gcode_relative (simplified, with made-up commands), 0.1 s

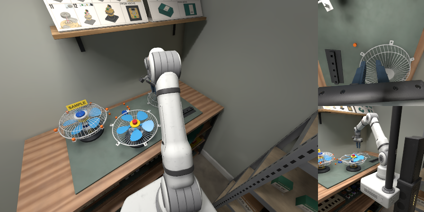R 660 -205 187, 3 -11 -99, 96 28 0, 22. Base. Camera -2 111 707, 66 -35 -67, -47 -88 0

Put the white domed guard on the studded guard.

G91 G1 X18.3 Y-22.6 Z-8.2 A-0.3 B-0.3 C3.5 S22.0
